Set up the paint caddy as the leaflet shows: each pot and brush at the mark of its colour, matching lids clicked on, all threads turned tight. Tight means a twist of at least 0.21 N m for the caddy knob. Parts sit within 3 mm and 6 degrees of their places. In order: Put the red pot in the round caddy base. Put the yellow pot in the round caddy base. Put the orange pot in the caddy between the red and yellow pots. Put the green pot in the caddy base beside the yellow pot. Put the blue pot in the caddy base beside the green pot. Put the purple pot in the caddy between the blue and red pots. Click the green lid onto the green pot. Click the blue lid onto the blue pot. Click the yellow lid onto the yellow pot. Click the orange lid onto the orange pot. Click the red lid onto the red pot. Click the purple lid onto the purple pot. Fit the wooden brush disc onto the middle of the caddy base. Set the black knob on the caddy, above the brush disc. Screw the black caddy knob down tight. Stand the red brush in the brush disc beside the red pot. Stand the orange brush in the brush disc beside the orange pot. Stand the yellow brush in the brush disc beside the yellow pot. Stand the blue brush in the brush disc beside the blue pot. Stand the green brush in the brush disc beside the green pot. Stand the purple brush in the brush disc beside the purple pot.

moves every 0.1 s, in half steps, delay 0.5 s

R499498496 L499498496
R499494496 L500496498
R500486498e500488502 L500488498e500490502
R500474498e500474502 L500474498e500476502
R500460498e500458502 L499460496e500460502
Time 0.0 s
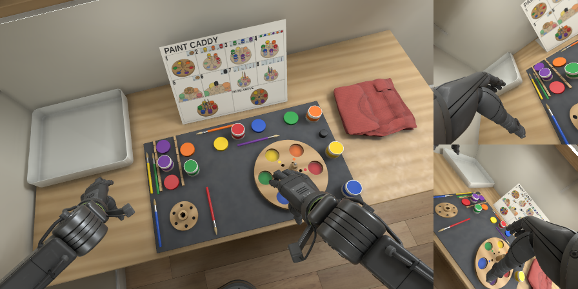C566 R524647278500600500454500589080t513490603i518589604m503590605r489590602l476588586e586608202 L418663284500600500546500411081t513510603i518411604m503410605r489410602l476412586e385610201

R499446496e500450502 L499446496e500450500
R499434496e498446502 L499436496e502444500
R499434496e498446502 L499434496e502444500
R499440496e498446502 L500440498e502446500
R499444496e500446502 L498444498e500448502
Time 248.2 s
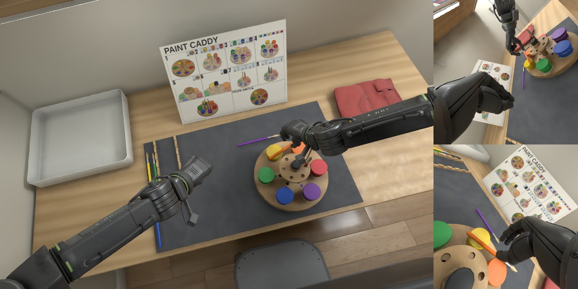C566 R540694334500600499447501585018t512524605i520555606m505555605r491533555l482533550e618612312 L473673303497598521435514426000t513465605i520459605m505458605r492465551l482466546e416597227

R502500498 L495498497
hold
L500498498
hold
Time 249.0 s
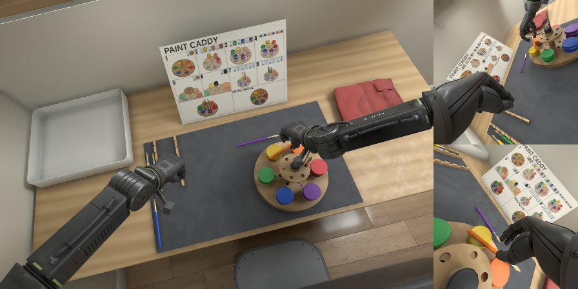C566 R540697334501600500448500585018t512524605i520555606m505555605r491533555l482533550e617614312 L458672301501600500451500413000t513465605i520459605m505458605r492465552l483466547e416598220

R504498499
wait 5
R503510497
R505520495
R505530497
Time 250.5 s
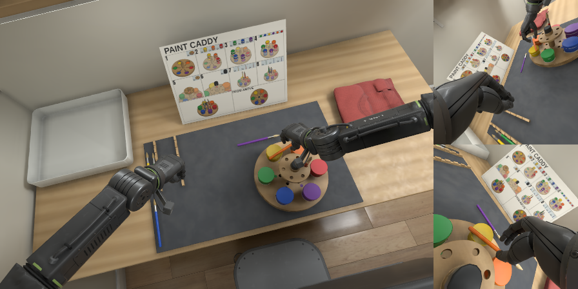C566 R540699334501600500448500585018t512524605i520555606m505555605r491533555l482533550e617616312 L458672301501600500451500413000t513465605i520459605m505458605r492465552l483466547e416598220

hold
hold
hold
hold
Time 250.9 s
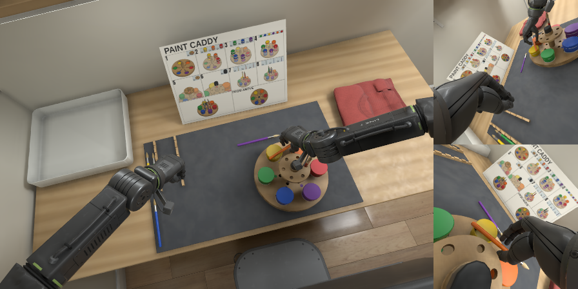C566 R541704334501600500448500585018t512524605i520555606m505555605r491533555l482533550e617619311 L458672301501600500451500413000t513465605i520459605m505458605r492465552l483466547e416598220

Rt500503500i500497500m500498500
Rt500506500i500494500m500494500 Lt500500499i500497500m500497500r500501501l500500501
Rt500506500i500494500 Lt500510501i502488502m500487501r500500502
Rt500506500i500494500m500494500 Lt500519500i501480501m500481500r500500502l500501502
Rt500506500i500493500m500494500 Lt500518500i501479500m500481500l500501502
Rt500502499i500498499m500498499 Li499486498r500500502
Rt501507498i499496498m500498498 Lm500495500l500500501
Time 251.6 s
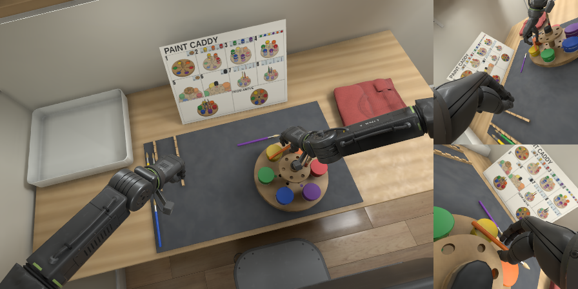C566 R541704334501600500448500585015t512525605i520553606m505554606r491533555l482533550e617619311 L458672301501600500451500413000t513465605i520459605m505458605r492465552l483466547e416598220

Rt501509497m500498498r501500498l500500498 Lr500501501
Ri499496499m500497499
Rr500500497
Ri499495498m499496498l501500498
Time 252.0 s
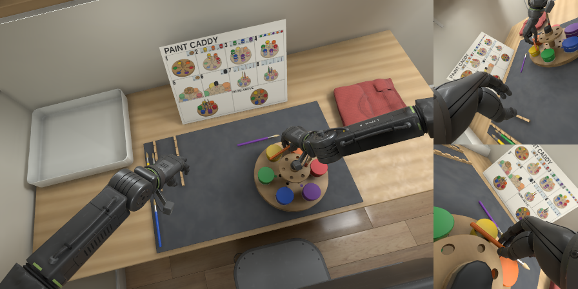C566 R541704334501600501448500585005t512529606i520547607m505548606r491533555l482533550e617619311 L458672301501600500451500413031t512483605i521440606m505438605r492465554l482467549e416598220

R502490498
R502480498r500501498l500501498
R501466496508492500500e505476503
R501456496516482500500 L502498498
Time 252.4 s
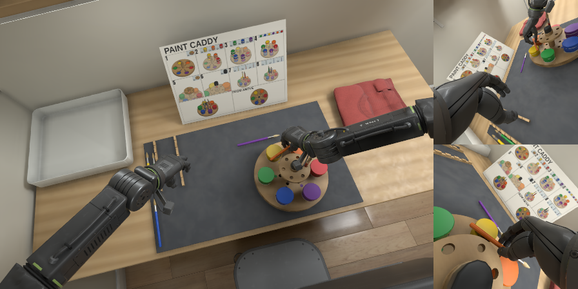C566 R541704334501600500448500585005t512530605i520547606m506548606r492533553l482533548e617619311 L458672301501600500451500413038t512486604i520436606m505435605r492466555l482467550e416598220

R500450492527470498500 L512494503498498500500
R498446489535460498500 L523488507498496502500e500496518
R497446485544450497500 L544480514494492501500e502496535
R496444481552444497500 L563472520492488500500e506494555
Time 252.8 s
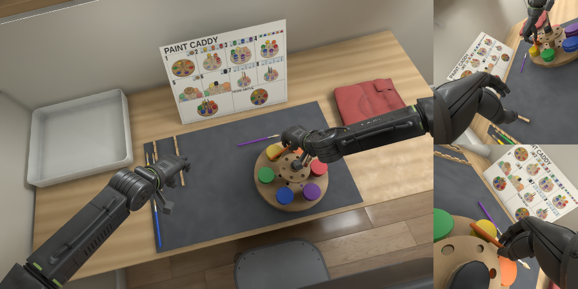C566 R541702334501600501448500585005t512530605i520547606m505548605r492534551l482533546e617618311 L458672301501600500451500413038t512486604i520436606m505435605r492466555l482467550e416598220

R493446474556440498500 L584462527486480497500e512496574
R492450470558436498500e546506479 L601456535482474496500e520490597
R489458467558436498500e546514477 L611452537480470496500
R487462464558434497500e540518476 L614448540479468495500
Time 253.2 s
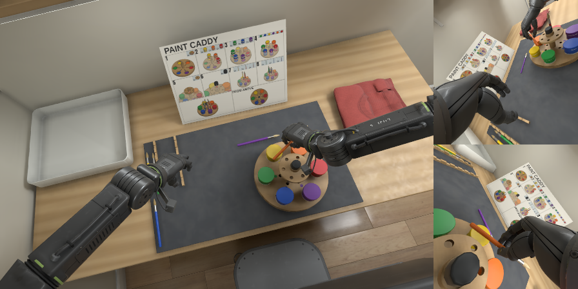C566 R540694333500598517433487573005t512530605i520547606m505548605r492534550l482534546e620614311 L460671302501600498452499412038t512486604i520436606m505435605r492466555l482467550e416598221

R484470460558434497500m500497500r500501499l500500499e533518479 L614448540477466495500
R481476455558434497500e529520480 L614450540477464495500
R478482450558434497500e530532476 L615452538477466495500
R476488450558436498500e523534479 L613454535479468495500
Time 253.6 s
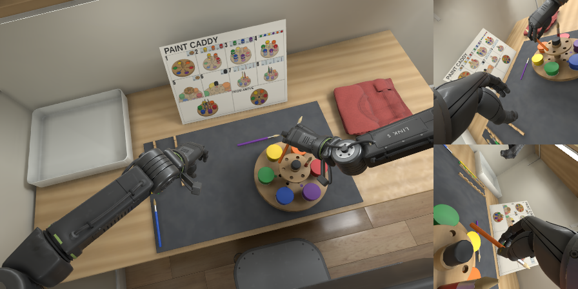C566 R538684330490588547412470538005t512530605i520547606m505548605r492534550l482534546e626612309 L474665307503599489463491408038t512486604i520436606m505435605r492466555l482467550e417597233

R476492450556438498500 L608460532480472496500
R476492452552442497500 L599468526484476497500
R475492454546450498500 L582484518488482497500
R477492458537458498500 L566500508492486498500
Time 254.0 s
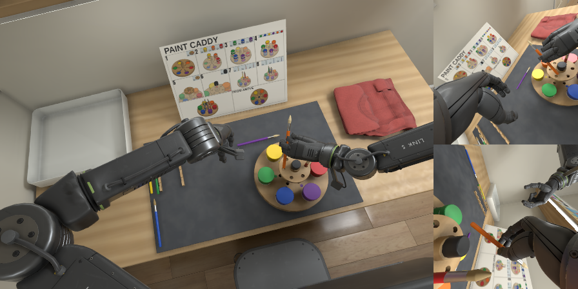C566 R535678324470568566406468491005t512530605i520547606m505548606r492535550l482534545e633615305 L494656314509597477482478404038t512486604i520436606m505435605r492466555l482467550e426590253

R479494465525470499500 L543512499
R482494471516482500500 L524516493498496498500
R488496481508490500500 L510512494
Re492496507
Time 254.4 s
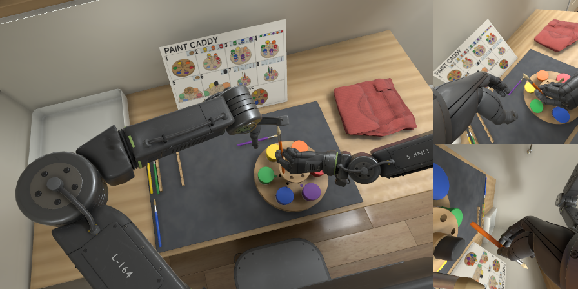C566 R530676316446547570416479450005t512530605i520547606m505548606r492535550l482534545e636619302 L512650319515593467497467406038t512486604i520436606m505435605r492466555l482467550e440584270

R497498495
hold
Rm500496498
hold
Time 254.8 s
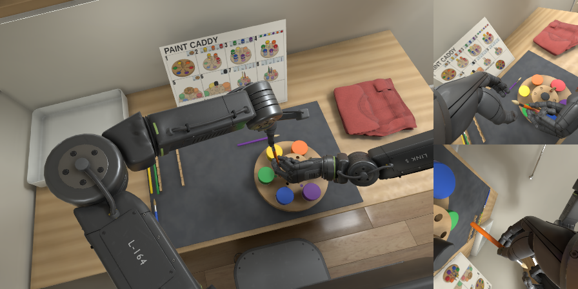C566 R526675310435536567426488434005t512530605i520547606m505548606r492535550l482534545e635621302 L520652319517592465501465407038t512486604i520436606m505435605r492466555l482467550e447585276

hold
hold
R497498497 L497500497
hold
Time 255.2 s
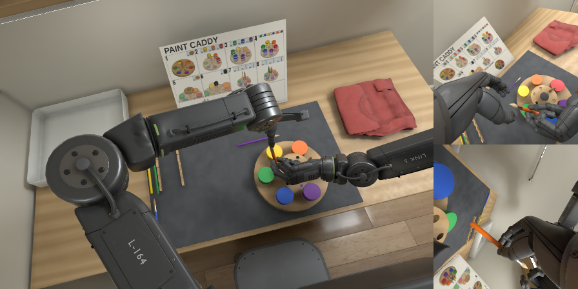C566 R526674310434536566427489433005t512530605i520547606m505548606r492535550l482534545e635621303 L520652319518592465501465406038t512486604i520436606m505435605r492466555l482467550e447585276

hold
hold
hold
L497512493499498494500t500495500i500505500m500505500
L498524489498496489500i500506500
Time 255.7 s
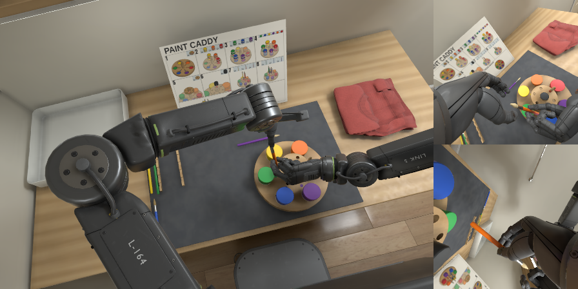C566 R525674310434536566427489433004t512530605i520547606m505548606r492535550l482534545e634621303 L520652319518592465501465406038t512486604i520436606m505435605r492466555l482467550e447585276

L499536485498496489500t500495500i500506500m500505500
L504540482t500496500i500506500m500505500e499520504
L508538483t500496500i500506500m500505500
L509532486t500496500i500506500m500505500
L507522489t500496500i500506500m500505500
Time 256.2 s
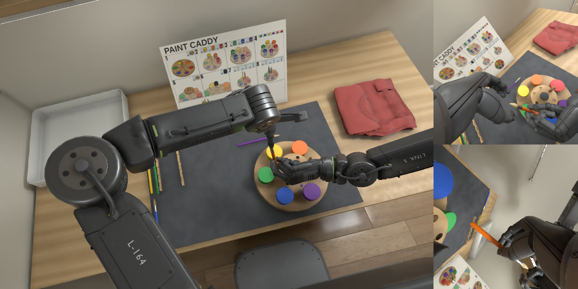C566 R525674310434536566427489433004t512530605i520547606m505548606r492535550l482534545e634621303 L520653319520592465501464407033t512483604i520438606m505438605r492466555l482467550e447586276

L504514491t500496500i500506500m500505500
Lt500496500i500507500m500506500
Lt500495500i500507500m500506500
Lt500495500i500506499m500506500
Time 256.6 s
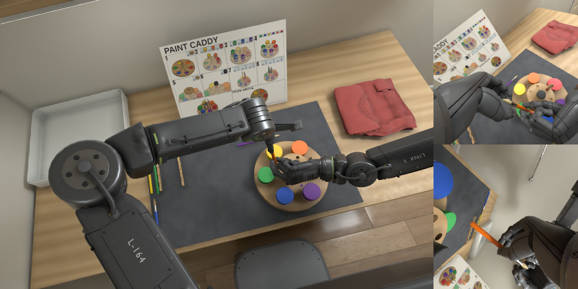C566 R525674310434536566427489433004t512530605i520547606m505548606r492535550l482534545e634621303 L520660317524591465501464407021t513478604i520446606m505444605r492466555l482467550e445589276

Rt502509497i500497499m500496498 Lt500495500m500506500
Lt500498500m500503499
Lt500495498i499503499m500502498r500500499
Lt501493498i499504499m500502498r500500498l500500498
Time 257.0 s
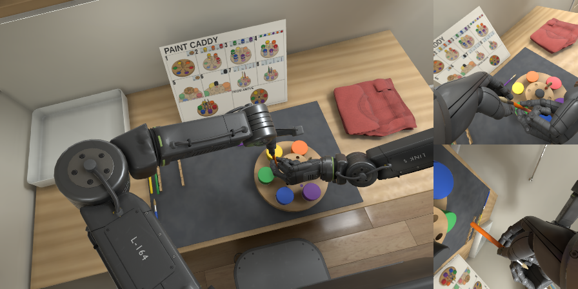C566 R525674310434536566427489433004t512530605i520547606m505548606r492535550l482534545e634621303 L521662316524591465501464407009t513474605i520453606m505451606r492466555l482467550e446591276

Lt501492498m500504498r500500497
Li499504499l501500498
Lt500494498r500500498l501500498
Lm499505498r500500498
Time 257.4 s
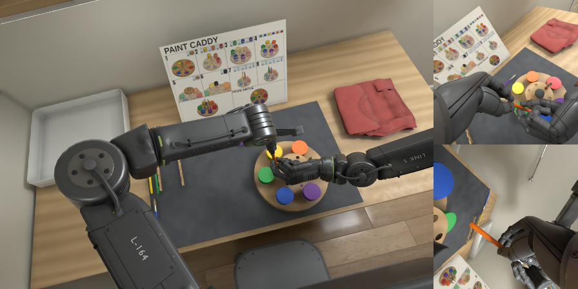C566 R525674310434536566427489433004t512530605i520547606m506548606r492535550l482534545e634621303 L521662316524591465501464407002t513471605i520458605m505455606r492466555l482467550e446591276

hold
Rt501504499i499498500m500498499
R501498496t501500500i500500501m500499500
R501498494t500499500i500501500m500501500 Lr500499499l500499499
Rt500499500i500502499m500502500
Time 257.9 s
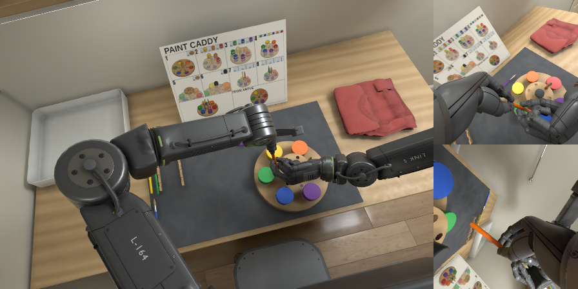C566 R525674310434536566427489433004t513530605i521547606m506548606r492535550l482534545e634621303 L521662316524591465501464407000t513470605i520459605m506454606r492466552l483467547e446591276

R507496489t500498500i500503499m500502500
R516490481t500497500i500503500m500503500
R532484476494506501500t500494500i500507500m500506500r500500502l500500501
R549482480485516501500i500505500r500498503l500499503
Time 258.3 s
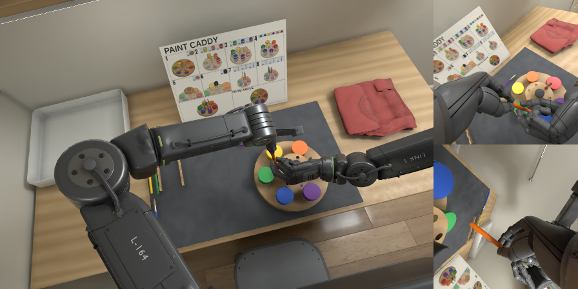C566 R525674310434536566427489433006t513530605i520548606m506549606r492535550l482534545e634621303 L521662316524591465501464407000t512470604i520459605m505455606r492467551l483467546e446591276

R562486495473530502500m500503499
R567492521459544501500t500499499r500499503l501499503e548476468
R565500541451556501500
R558506552446560502500
